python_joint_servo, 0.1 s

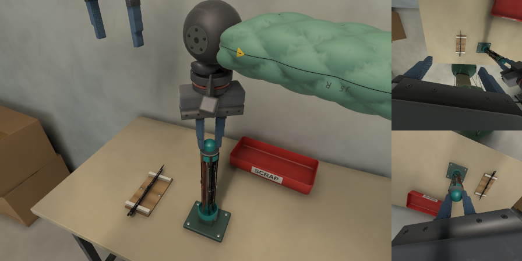R joints 107 25 -86 113 -72 94 -133, 602 61 1027, 1 0 -100, -67 74 0, 24. L joints 146 54 -118 110 125 -98 51, 618 304 1196, 0 0 -100, 0 -100 0, 110. Torso joints 488. Camera 295 -122 1322, 65 46 -60, 57 -82 -2
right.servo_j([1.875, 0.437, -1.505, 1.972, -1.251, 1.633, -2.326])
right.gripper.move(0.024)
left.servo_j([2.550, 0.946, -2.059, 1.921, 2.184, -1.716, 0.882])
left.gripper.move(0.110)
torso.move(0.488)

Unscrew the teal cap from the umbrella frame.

right.servo_j([1.838, 0.434, -1.465, 1.973, -1.263, 1.673, -2.749])
right.gripper.move(0.000)
